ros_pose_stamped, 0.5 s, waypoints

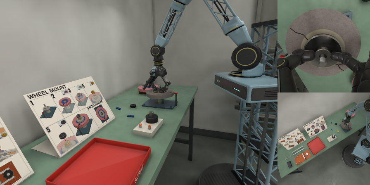R 505 -259 112, -1 0 -100, 75 -66 -1, 34, tips 0 -32 156, 30 118 163, 0 25 158, -30 118 163. Camera 637 943 439, 2 -96 -27, -100 0 -6
pose: {position: {x: 0.5053, y: -0.2586, z: 0.1121}, orientation: {x: -0.911, y: -0.412, z: 0.004, w: 0.003}}
gripper: {position: 0.0342}
thumb: {thumb_x: 0.0000, thumb_y: -0.0320, thumb_z: 0.1561}
index: {index_x: 0.0303, index_y: 0.1179, index_z: 0.1628}
middle: {middle_x: 0.0000, middle_y: 0.0255, middle_z: 0.1577}
ring: {ring_x: -0.0303, ring_y: 0.1180, ring_z: 0.1626}

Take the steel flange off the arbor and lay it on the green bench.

pose: {position: {x: 0.5052, y: -0.2586, z: 0.1232}, orientation: {x: -0.911, y: -0.412, z: 0.003, w: 0.003}}
gripper: {position: 0.0195}
thumb: {thumb_x: 0.0000, thumb_y: -0.0167, thumb_z: 0.1513}
index: {index_x: 0.0303, index_y: 0.1033, index_z: 0.1725}
middle: {middle_x: 0.0000, middle_y: 0.0006, middle_z: 0.1467}
ring: {ring_x: -0.0303, ring_y: 0.1033, ring_z: 0.1725}
